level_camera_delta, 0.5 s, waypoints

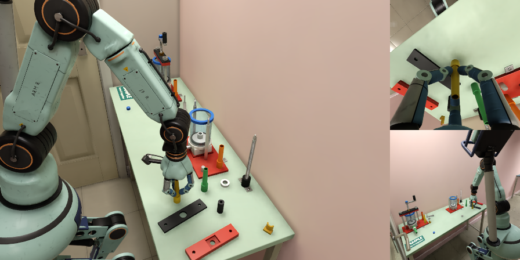R -35 688 591, 0 100 1, 63 -1 78, 11, tips 0 -13 146, 12 7 146, -12 7 146. Base. Camera 741, 2 60 80, 100 -3 0

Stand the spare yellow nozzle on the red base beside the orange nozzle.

R552464590499500501489t500512494i486492492m515491491 B500500500
